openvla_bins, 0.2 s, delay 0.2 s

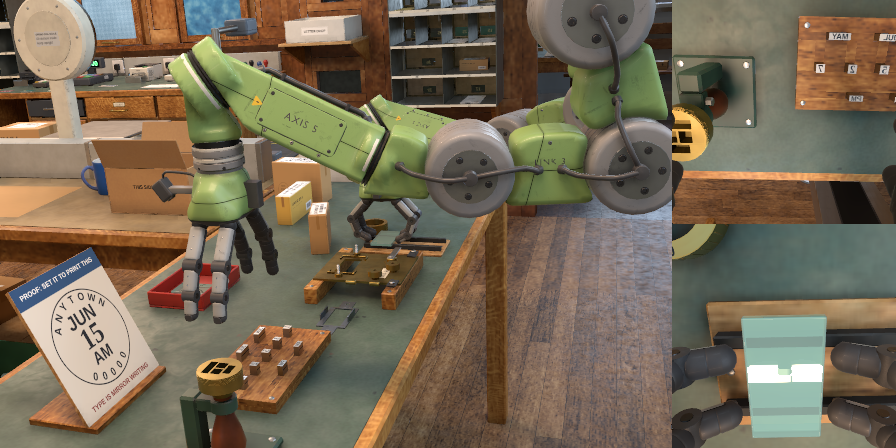R 103 33 1590, 7 95 30, 94 3 -33, 50, tips 18 -33 132, 18 33 132, -18 33 132, -18 -33 132. L -125 76 945, 7 95 30, 33 -31 89, 126, tips 18 74 147, 18 -74 147, -18 -74 147, -18 74 147. Base. Camera 535, -7 -95 -30

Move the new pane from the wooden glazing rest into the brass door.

128 128 128 128 128 128 88 128 132 127 128 125 127 128 125 127 128 131 127 128 128 128 128 128 128 255 128 128 128 128 128 128 128 128 128 128 128 128 128 128 128
